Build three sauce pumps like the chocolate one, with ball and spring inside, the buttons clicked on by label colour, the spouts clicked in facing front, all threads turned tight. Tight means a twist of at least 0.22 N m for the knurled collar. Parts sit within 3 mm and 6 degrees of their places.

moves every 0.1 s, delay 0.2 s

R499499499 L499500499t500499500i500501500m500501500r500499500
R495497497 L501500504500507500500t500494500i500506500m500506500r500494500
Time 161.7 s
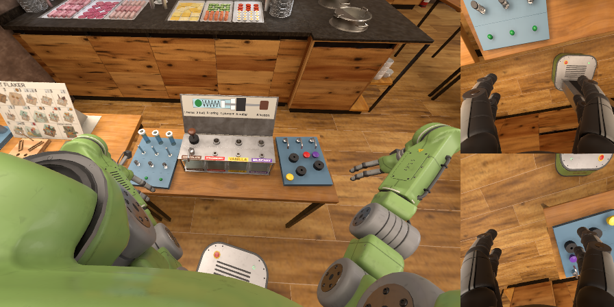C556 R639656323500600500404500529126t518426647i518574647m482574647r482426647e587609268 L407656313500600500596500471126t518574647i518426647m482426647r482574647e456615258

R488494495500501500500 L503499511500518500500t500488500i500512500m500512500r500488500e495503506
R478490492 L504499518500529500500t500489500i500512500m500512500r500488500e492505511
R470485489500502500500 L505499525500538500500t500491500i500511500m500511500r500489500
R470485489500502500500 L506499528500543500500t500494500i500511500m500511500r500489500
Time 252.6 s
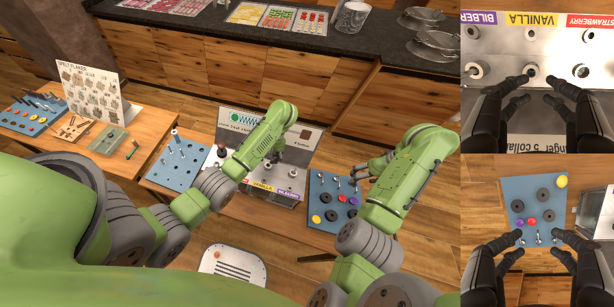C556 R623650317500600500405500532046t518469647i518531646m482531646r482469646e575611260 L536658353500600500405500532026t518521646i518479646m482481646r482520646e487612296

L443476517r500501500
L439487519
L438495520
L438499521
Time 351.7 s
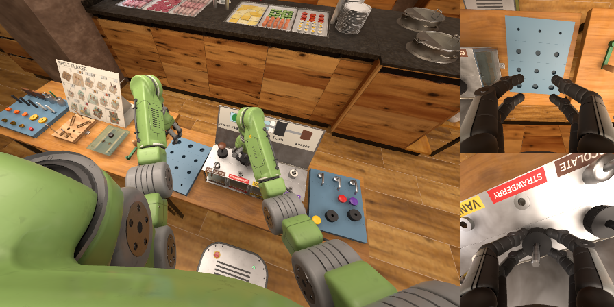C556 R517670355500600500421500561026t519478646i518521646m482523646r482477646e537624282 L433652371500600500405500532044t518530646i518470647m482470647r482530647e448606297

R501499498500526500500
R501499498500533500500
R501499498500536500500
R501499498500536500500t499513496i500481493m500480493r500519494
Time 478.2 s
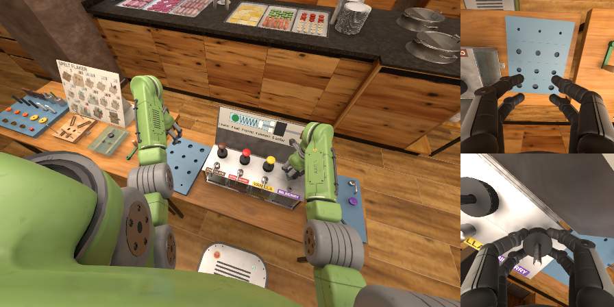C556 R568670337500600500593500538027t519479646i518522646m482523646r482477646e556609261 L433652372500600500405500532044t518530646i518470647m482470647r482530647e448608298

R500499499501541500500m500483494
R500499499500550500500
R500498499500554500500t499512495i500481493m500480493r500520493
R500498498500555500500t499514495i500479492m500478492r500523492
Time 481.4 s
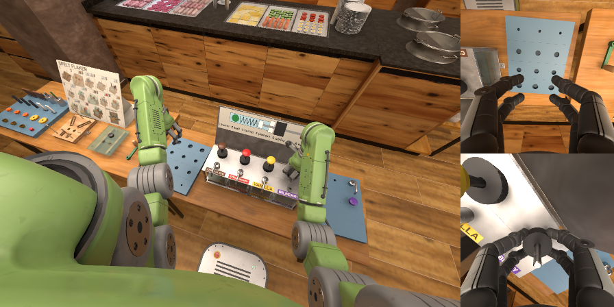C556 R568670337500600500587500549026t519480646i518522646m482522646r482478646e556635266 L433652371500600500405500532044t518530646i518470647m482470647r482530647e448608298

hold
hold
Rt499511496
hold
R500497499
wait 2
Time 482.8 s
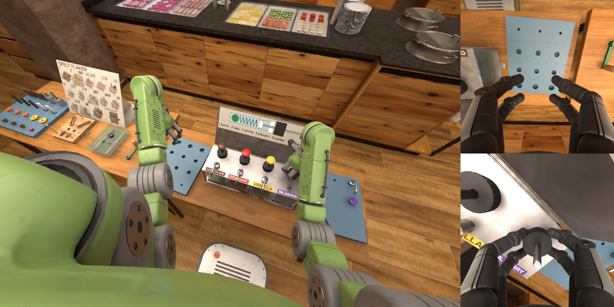C556 R568670337500600500590500544031t519477647i518524647m482525647r482475647e556635266 L433652371500600500405500532044t518530646i518470647m482470647r482530647e448608298

R500500498500469500500m500503500
R500500498500457500500t500499500
R501500498500450500500t500499500m500500501
R501499499500448500500t499498501i500501501r500500501
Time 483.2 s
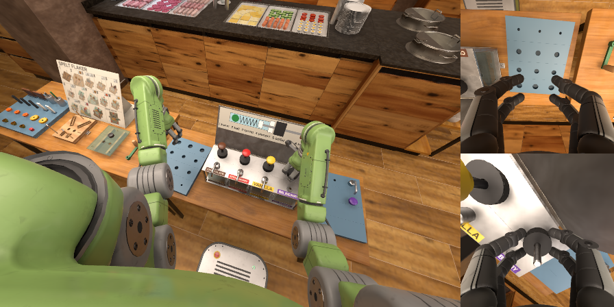C556 R568670337500600500571500570037t519474646i518527646m482528646r482472646e556634265 L433652372500600500405500532044t518530646i518470647m482470647r482530647e448608298

R500499499500449500500
R500499498500452500500
R500500498500458500500
R500500499500471500500
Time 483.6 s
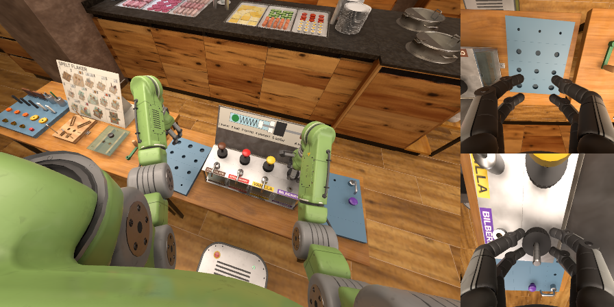C556 R568670337500600500501500600040t518472646i518528647m482528647r482472647e556632265 L433652372500600500405500532044t518530646i518470647m482470647r482530647e448608298

R501499499500484500500
R501499499500493500500
hold
hold
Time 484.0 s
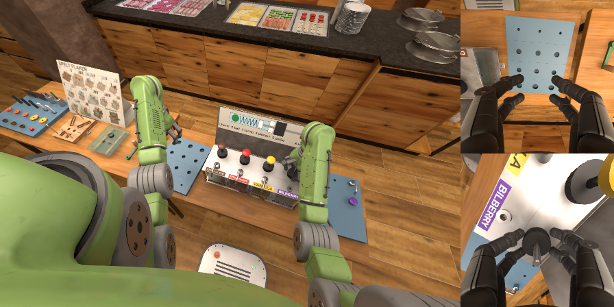C556 R568670337500600500464500593040t518472646i518528647m482528647r482472647e556631264 L433652372500600500405500532044t518530646i518470647m482470647r482530647e448608298

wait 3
R500500498
Re500490499
R501500499
R501500499
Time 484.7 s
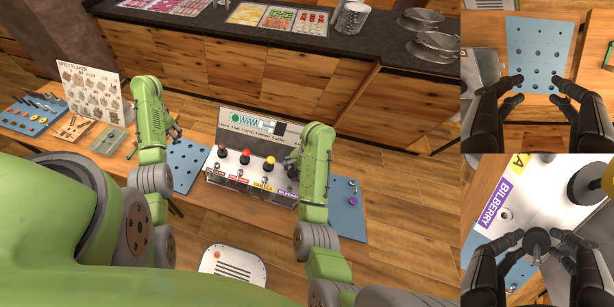C556 R568670337500600500463500593040t518472646i518528647m482528647r482472647e556630264 L433652372500600500405500532044t518530646i518470647m482470647r482530647e448608298

hold
Rt500503500i500497500m500497500r500503500
Rt500508500i500495500m500495500r500506500
Rt500505500i500495500m500495500
Rt500499500i500495500m500495500r500502500
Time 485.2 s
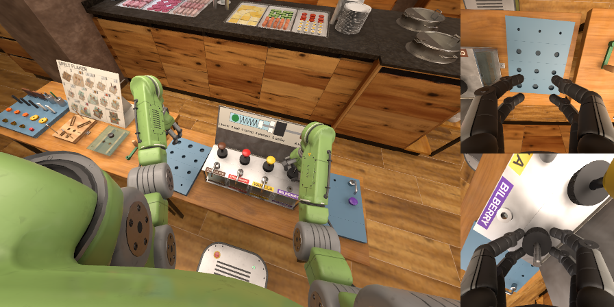C556 R568670337500600500463500593037t518474646i518527647m482526647r482473647e556630264 L433652372500600500405500532044t518530646i518470647m482470647r482530647e448608298

Rt500502499i500498499m500498499r500503499
Rt500509497i500489496m500489496r500512496
Rt500516495i500481493m500481493r500521493
Rt500514496i500483494m500483494r500520493
R500498499500502500500t500512496
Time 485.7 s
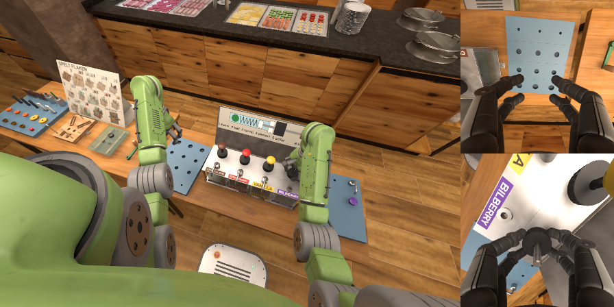C556 R568670337500600500463500593030t518477646i518523646m482522646r482476647e556630264 L433652372500600500405500532044t518530646i518470647m482470647r482530647e448608298

R500498499500511500500i500483495m500483494
R500498499500522500500t500512496m500482494
R500498499500530500500i500482494r500519493
R500498499500535500500m500481494r500520493
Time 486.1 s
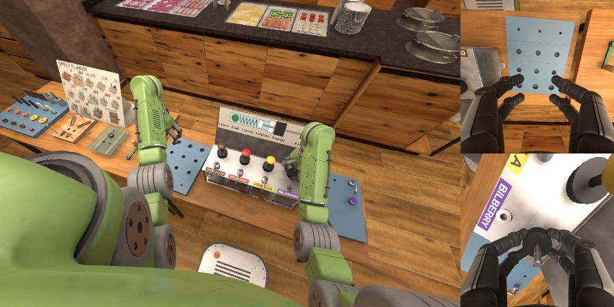C556 R568670337500600500474500597028t519479646i518523646m482522646r482477646e556631264 L433652372500600500405500532044t518530646i518470647m482470647r482530647e448608298

R500498499501536500500t499513496i500481494
R500499499501535500500
R500499499500534500500t499514495i500480493m500480492r500521492
R500499499500531500500t500516494i500478492m500477491r500524491
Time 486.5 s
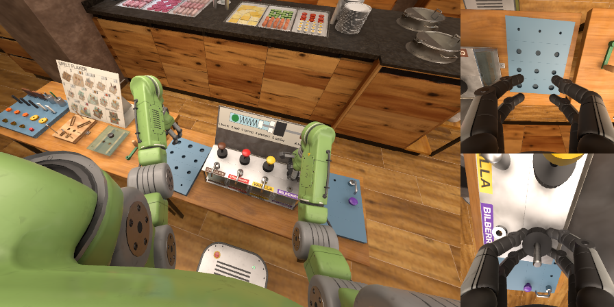C556 R568670337500600500526500597028t519478646i518522646m482522646r482477646e556633265 L433652371500600500405500532044t518530646i518470647m482470647r482530647e448608298

R500499499500521500500t500517493i500477491m500476490r500524490
R500499499500512500500
R500498499500506500500r500523491
Ri500478491
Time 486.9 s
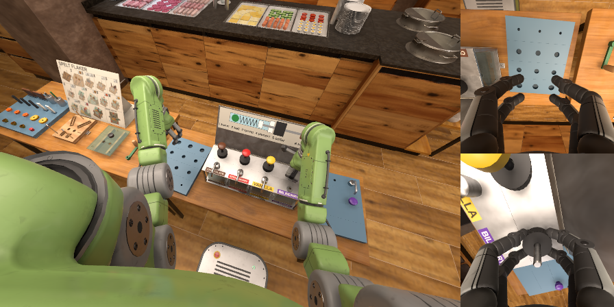C556 R568670337500600500559500581027t518478646i518521646m482522646r482478646e556634265 L433652372500600500405500532044t518530646i518470647m482470647r482530647e448608298

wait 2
Rt500509497i500489496m500487496r500512496
Rt500499500i500499500m500499500r500501500
Ri500501500m500501500r500499500
R500499499t500499500i500501500m500501500r500499500
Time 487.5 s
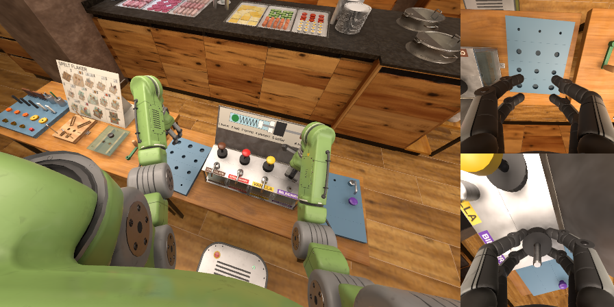C556 R568670337500600500561500580029t518477646i518522646m482523647r482477646e556634265 L433652371500600500405500532044t518530646i518470647m482470647r482530647e448608298

Rt500499500i500502500m500501500r500499500
R500498499500499500500t500498500i500502500m500502500r500498500
R500491499500490500500t500493500i500508500m500507500r500493500
R500482498500480500500t500494500i500507500r500493500
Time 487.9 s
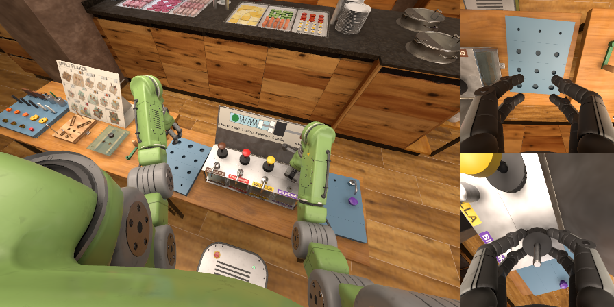C556 R568670337500600500561500579034t518475647i518524646m482525647r482475647e556634266 L433652372500600500405500532044t518530646i518470647m482470647r482530647e448608298

R501472498500469500500t500496500i500505500m500504500r500495500
R504467498500461500500r500499500
R513470495500458500500
R522477492500457500500
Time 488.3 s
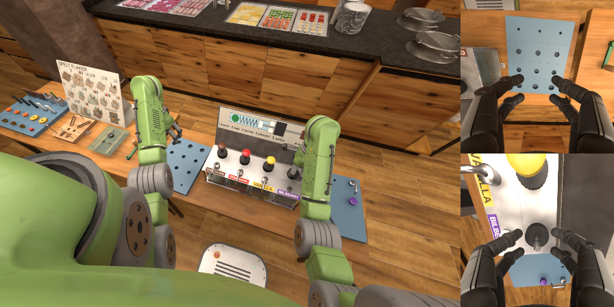C556 R569659337500600500521500598046t518469647i518531647m482531647r482469647e557625266 L433652371500600500405500532044t518530646i518470647m482470647r482530647e448608298

R529486490500457500500
R533494489500456500500
R533503489500456500500
R531510489500457500500
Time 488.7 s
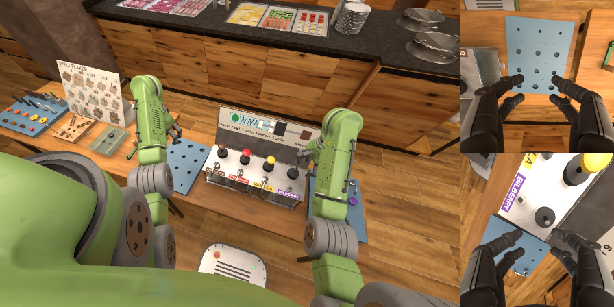C556 R581653333500600500457500590046t518469647i518531647m482531647r482469647e560616263 L433652372500600500405500532044t518530646i518470647m482470647r482530647e448608298

R529515489500457499500
R528517489500457499500
R528519489500457499500
R528519489500457499500
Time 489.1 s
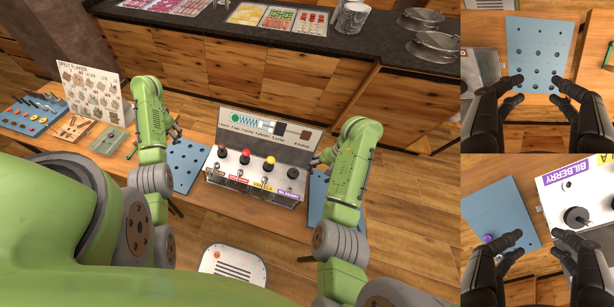C556 R594659329500600500410500544046t518469647i518531647m482531647r482469647e564616261 L433652372500600500405500532044t518530646i518470647m482470647r482530647e448608298

R529519489500456500500
R529518489501457500500
R528518489501457499500
R528519489500457499500
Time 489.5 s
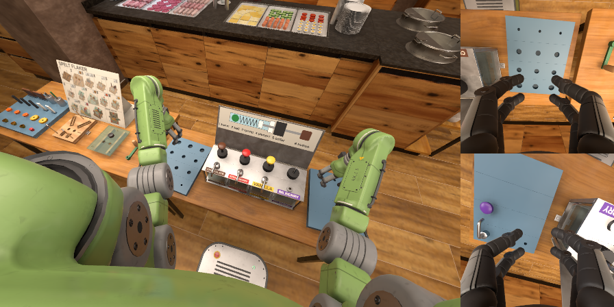C556 R606667324499600500402499480046t518469647i518531647m482531647r482469647e568617259 L433652372500600500405500532044t518530646i518470647m482470647r482530647e448608298

R528519489500457499500
R528519489501457500500
R528518490501457500500
R528519489500456499500
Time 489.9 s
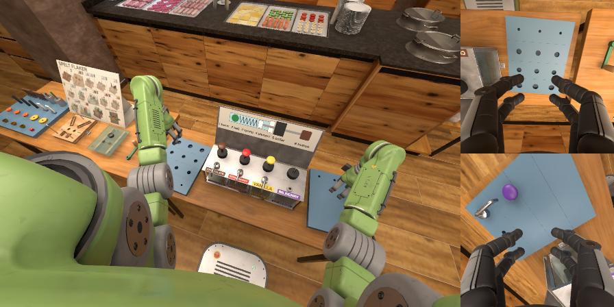C556 R619676320499600500435499424046t518469647i518531647m482531647r482469647e572617259 L433652372500600500405500532044t518530646i518470647m482470647r482530647e448608298

R528518489500457499500
R528518489501458499500
R524515491501463499500
R519512492501470499500
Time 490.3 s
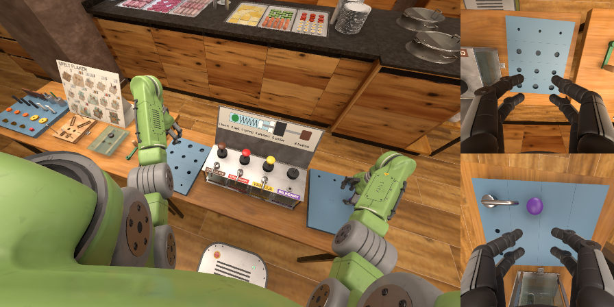C556 R631685316499600500495500400046t518469647i518531647m482531647r482469647e578616260 L433652372500600500405500532044t518530646i518470647m482470647r482530647e447608298

R512508495500480499500
R506504497500490500500
R502500498500496500500
Re501484501
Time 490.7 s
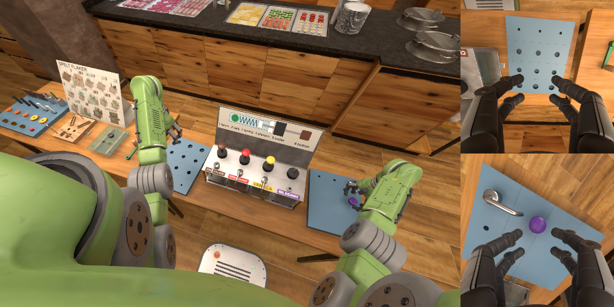C556 R637689314500600500527500404046t518469647i518531647m482531647r482469647e582616261 L433652372500600500405500532044t518530646i518470647m482470647r482530647e447608298

Re501485502 Le500501501
hold
hold
R499508500e500510501
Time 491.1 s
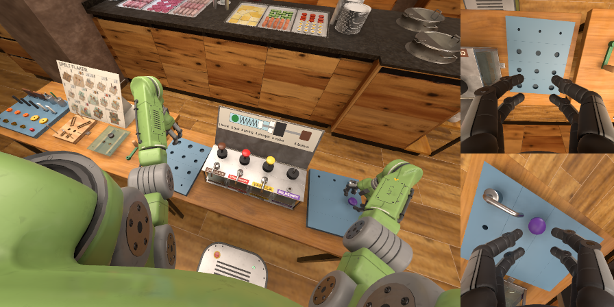C556 R637690314500600500528500404046t518469647i518531647m482531647r482469647e583613261 L433653372500600500405500532044t518530646i518470647m482470647r482530647e447609298

R499515500e501511501
R499517499
R501514500
R500512499
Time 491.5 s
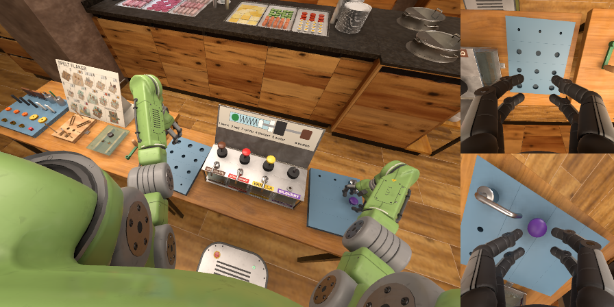C556 R637693314500600500528500404046t518469647i518531647m482531647r482469647e583614262 L433651372500600500405500532044t518530646i518470647m482470647r482530647e447608298

R499506499
R499501499
hold
hold
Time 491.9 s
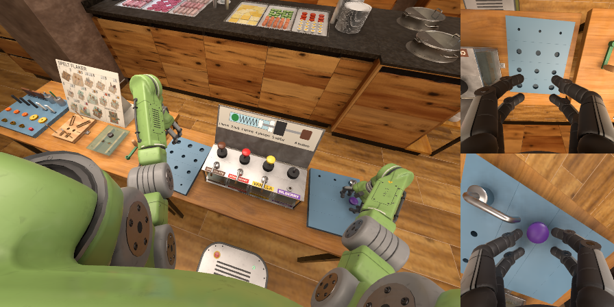C556 R637697314500600500527500404046t518469647i518531647m482531647r482469647e583615262 L433651372500600500405500532044t518530646i518470647m482470647r482530647e447608298

hold
R500500499
Rt500506500i500495500m500494500r500505500
Rt500510500
Rt500505500i500495500m500494500r500505500
Rt500505500i500495500m500494500r500505500
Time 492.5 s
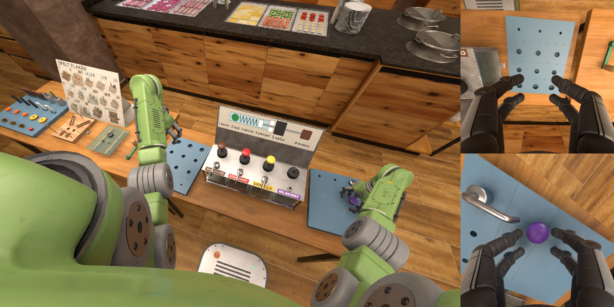C556 R637697314500600500527500404041t518472647i518529647m482529647r482471647e583615262 L433651372500600500405500532044t518530646i518470647m482470647r482530647e447608298

Ri500495500r500505500
Rt500501500i500499500m500498500r500501500
Rt500507498i500490497m500491497r500509497
Rt500514495i500481493m500482493r500517493
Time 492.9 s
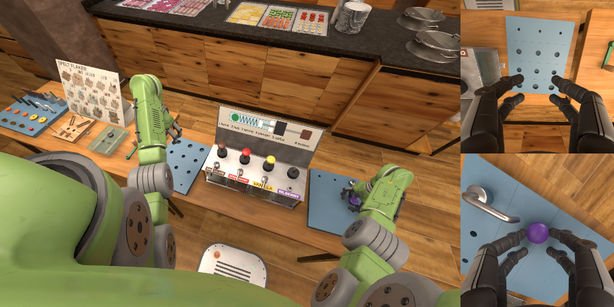C556 R637697314500600500527500404033t518477647i518525647m482522647r482477647e583615262 L433651372500600500405500532044t518530646i518470647m482470647r482530647e447608298

Rt500518493i500475490m500477490r500523491
Rm500484493r500516493
R498494500501501500500t500517494i500476492m500492498r500508498
R494486501501505500500t500514495i500480494m500498500r500502500
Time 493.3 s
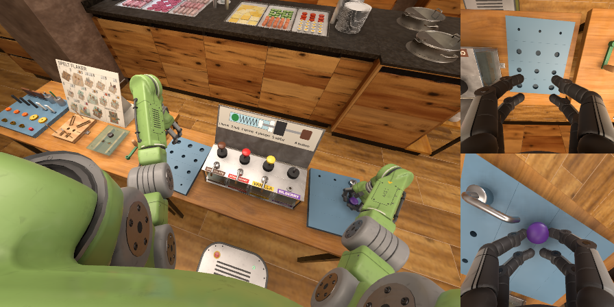C556 R637697314500600500527500404029t518478646i518524646m482505640r482493641e583615262 L433651372500600500405500532044t518530646i518470647m482470647r482530647e447608298

R485479506500514500500t501512496i500483495m500501501r500499501
R473474513499526500500t501509498i500487497m500505502r500496502
R463470517500536500500t500507499i500490498m500507503r500493503
R458467520500541500500t500506499i500492499m500508503r500492503
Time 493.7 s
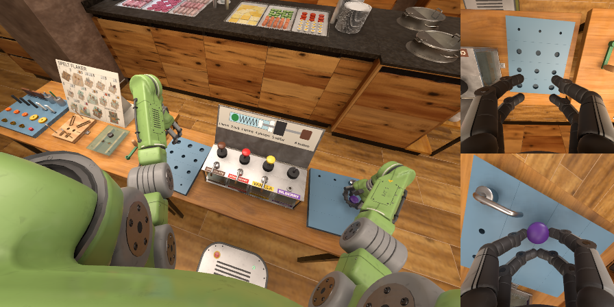C556 R632690316500600500512500401030t518478646i518524646m482506642r482492642e578615261 L433651372500600500405500532044t518530646i518470647m482470647r482530647e447608298

R455465521500543501500t500505498i500493498m500507502r500493502
R456465521500543501500t500504499i500494499r500495502
R456466521500543501500t500503499i500495499m500504501r500496501
R456466522500544501500
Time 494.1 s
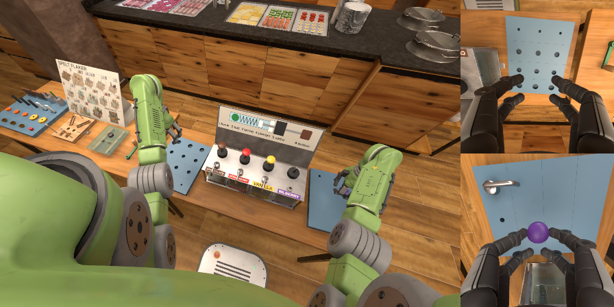C556 R614676325501600501452501412031t519478647i518525647m482515645r482484645e570614261 L433651372500600500405500532044t518530646i518470647m482470647r482530647e448608298

R456466521499544501500
R456465522500544501500t500505499i500493498m500499500r500501500
R455468522500543501500t500506498i500490497m500497499r500504499e489489517
R454473522500542501500t500507498i501489497m500495499r500505499e488490519
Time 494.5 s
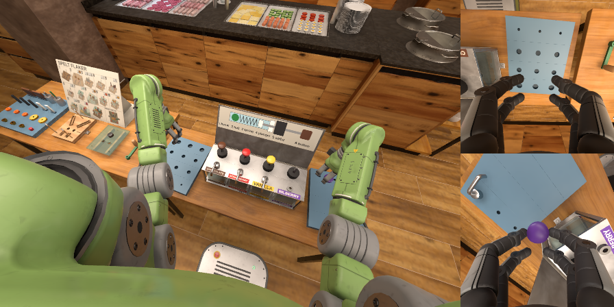C556 R595661335501600500408501460032t519478647i518525647m482517646r482481646e564611265 L433651372500600500405500532044t518530646i518470647m482470647r482530647e448608298

R459481519500537501500i501491498m500497499r500503499e489493517
R468490515500529501500t500505498i501493498m500501500r500499500
R479495510500519501500t500504499i501494499m500503501r500497501
R489498505500511501500i501495499m500504501r500496501
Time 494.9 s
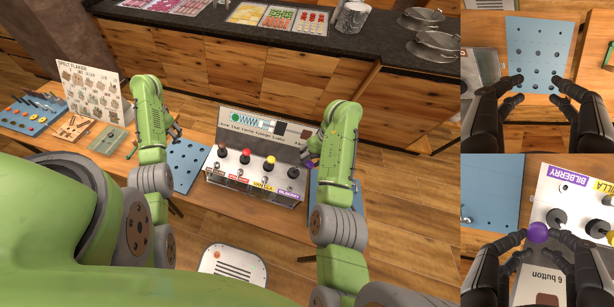C556 R577651344501600500402501518031t519478647i518525647m482514645r482485645e559608272 L433651372500600500405500532044t518530646i518470647m482470647r482530647e448608298

R495500501i501494499m500502501
Ri501493499r500499500
R500499498501500500500i501493498m500499499r500501499
Rt500505498i501493498m500499499
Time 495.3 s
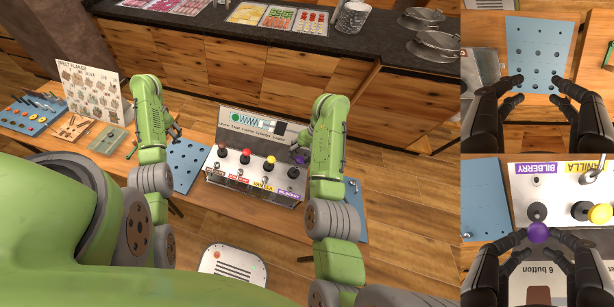C556 R572650346500600500405500532032t519478647i518525647m482517646r482482646e558608273 L433651371500600500405500532044t518530646i518470647m482470647r482530647e448608298

Ri501494498
R500500497t500506498i501492498m500499500r500501500
R499500492t500509498i501487497m500495499r500505499
R498500487t500513496i501481494m500489496r500511496
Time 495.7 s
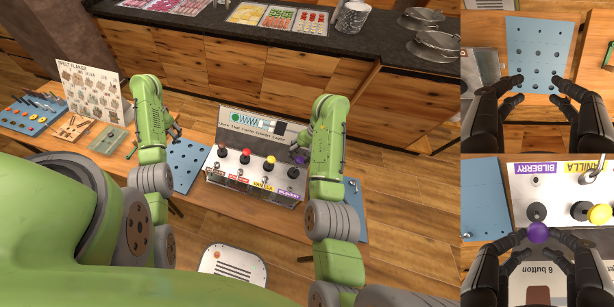C556 R572650346500600500405500532031t519478647i518525647m482516645r482483645e558609273 L433651372500600500405500532044t518530646i518470647m482470647r482530647e448608298

R497501486t500514495i501479493m500488495r500512495
R498502489t500511496i501484495m500496498r500504498
R499504494t500508498i501488497m500504502r500496502
R500506498t500506498i502490497m500507503r500493503
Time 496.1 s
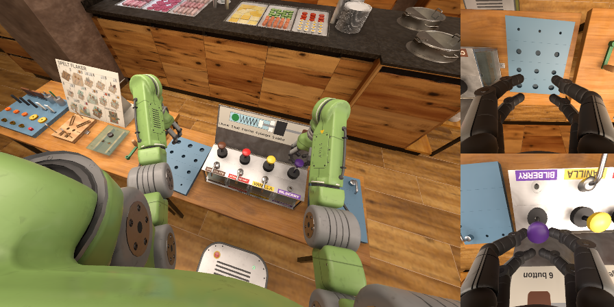C556 R571651342500600501405500532030t519479647i518525647m482506641r482493641e557610268 L433651371500600500405500532044t518530646i518470647m482470647r482530647e448608298

R500508500t500505499i502492498m500508503r500492503
R500506500t500504498i502493498m500506502r500493502
R500502499t500504499i502494499m500505502
Rt500503499i502495499m500504501r500496501
